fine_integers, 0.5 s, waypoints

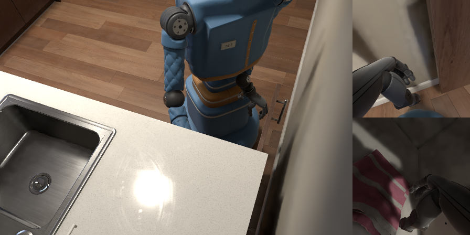R 534 -482 555, -19 -16 -97, 46 -89 6, 66, tips 17 6 123, 28 91 125, 6 87 125, -16 87 121. L 277 82 490, 16 -18 -97, -60 -79 5, 33, tips 17 -22 124, 26 -71 125, 6 -71 125, -15 -72 121. Camera 990 -549 1817, -55 15 -82, 38 92 -8
53366,-48197,55455,29268,6977,-3367,6594,1716,649,12328,2759,9098,12514,560,8689,12471,-1617,8682,12063,27702,8188,49007,28467,-9502,3241,3250,1659,-2223,12378,2573,-7124,12478,560,-7121,12477,-1478,-7151,12084

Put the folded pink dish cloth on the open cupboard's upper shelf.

53156,-47845,55258,29373,6703,-3413,6327,1719,691,12429,2757,8676,12511,560,8728,12473,-1657,8727,12064,27704,8187,49005,28461,-9500,3249,3255,1658,-2233,12378,2583,-7179,12468,560,-7089,12483,-1461,-7080,12093
